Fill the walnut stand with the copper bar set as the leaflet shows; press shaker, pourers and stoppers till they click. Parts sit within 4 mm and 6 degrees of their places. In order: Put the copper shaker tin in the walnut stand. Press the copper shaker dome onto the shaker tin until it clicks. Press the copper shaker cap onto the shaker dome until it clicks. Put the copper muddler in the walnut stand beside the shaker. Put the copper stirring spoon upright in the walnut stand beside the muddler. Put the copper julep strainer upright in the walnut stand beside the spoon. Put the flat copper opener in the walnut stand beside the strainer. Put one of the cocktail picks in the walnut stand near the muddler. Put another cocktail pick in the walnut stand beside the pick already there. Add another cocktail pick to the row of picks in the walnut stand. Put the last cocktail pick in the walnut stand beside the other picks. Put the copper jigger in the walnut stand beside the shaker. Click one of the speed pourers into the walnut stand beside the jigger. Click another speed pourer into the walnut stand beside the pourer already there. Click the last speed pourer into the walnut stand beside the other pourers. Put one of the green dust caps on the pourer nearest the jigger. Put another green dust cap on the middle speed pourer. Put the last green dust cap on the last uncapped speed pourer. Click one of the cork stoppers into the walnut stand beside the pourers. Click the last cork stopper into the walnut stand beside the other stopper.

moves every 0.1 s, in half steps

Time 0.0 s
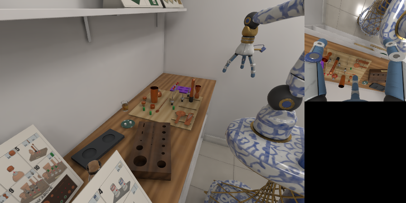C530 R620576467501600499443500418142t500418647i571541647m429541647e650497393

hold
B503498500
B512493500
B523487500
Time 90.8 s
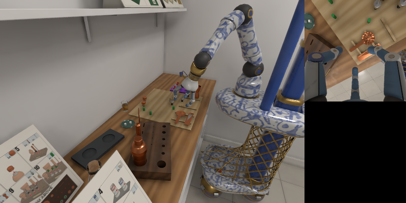C530 R542614454478596517597522501070t500457646i537521647m462521647e611506480

R511530569478514473500
R510542571478514473500
R507554570480514474500
R503560552485510482500
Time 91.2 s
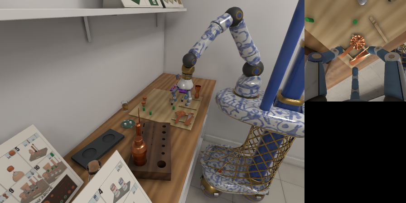C530 R545624468497600504599504489070t500457646i538521647m462521646e606509491

R502560532490506489500
R502546514
R501530506498502498500
hold
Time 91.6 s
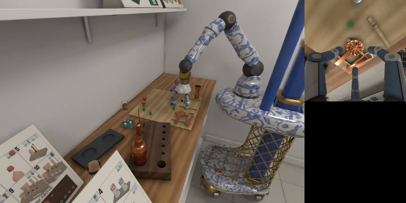C530 R545633470501600500599499487070t500457646i538521647m462521646e600514495

R500504500
hold
hold
hold
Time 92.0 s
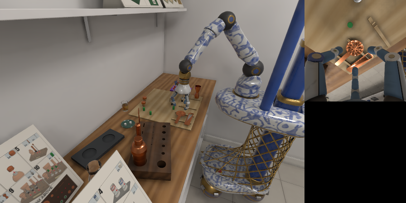C530 R545633470500600500599500487070t500457646i538521647m462521646e599514495

R500508498
R499520496
R499530496
R500534498
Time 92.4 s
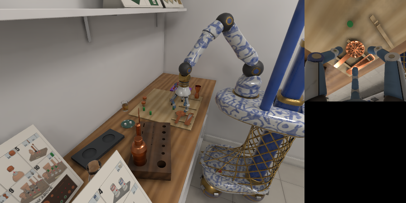C530 R545637470501600500599499487070t500457646i538521647m462521646e597516495

R500538500
R498538500
R500532500
R500524500500500502500
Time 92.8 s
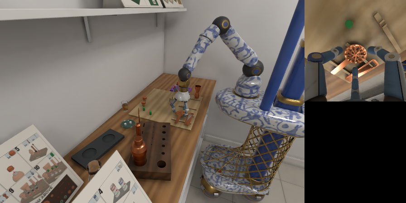C530 R545645470501600500599499487070t500457646i538521647m462521646e593520494

R500514500
R500504500
hold
hold
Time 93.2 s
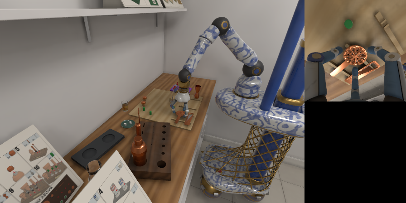C530 R545646470500600500599500487070t500457646i538521647m462521646e592521494

Rt500505500i495498500m504498500
hold
Rt500505500i495498500m504498500
Rt500505500i495497500m504498500
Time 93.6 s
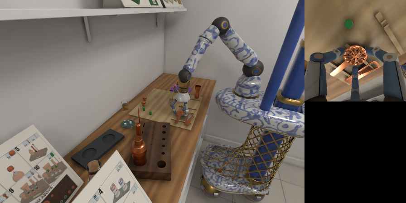C530 R545646470500600500599500487061t500462646i533519647m466519647e592521494

Rt500505500i495497500m504498500
Rt500505500i495497500m504498500
Rt500499500i500500499m504498500
Rt500501500i497498499m502499500
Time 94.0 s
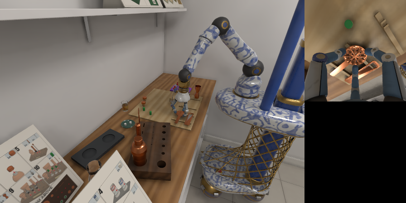C530 R545646470500600500599500487054t500465647i530518647m469518647e592521494

Rt500505499i493495498m506496498
Ri492495498m507496498
Rt500506499i492495498m507496498
Rt500505499i492496498m507496498
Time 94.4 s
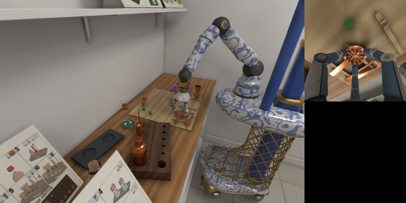C530 R545646470500600500599500487048t500469646i528515646m471516646e592521494

hold
hold
R500488500
R502470498
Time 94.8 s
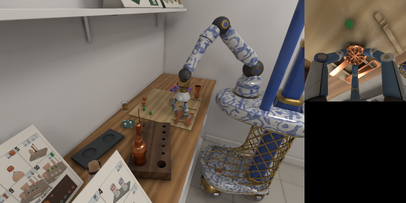C530 R545644470500600500599500487047t500469646i527515646m471516646e593520494

R506444485504496497500
R512426466508490497500
R516424441515482494500
R520432425519476493500
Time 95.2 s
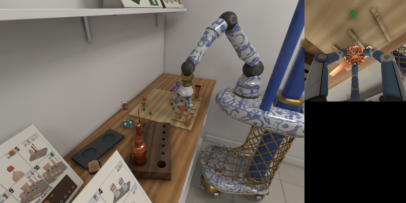C530 R548630461502600508600498496047t500469646i527515646m471515646e599514490

R519442415523472493500
R517450417523470493500
R513456419524470495500
R512462426524472497500
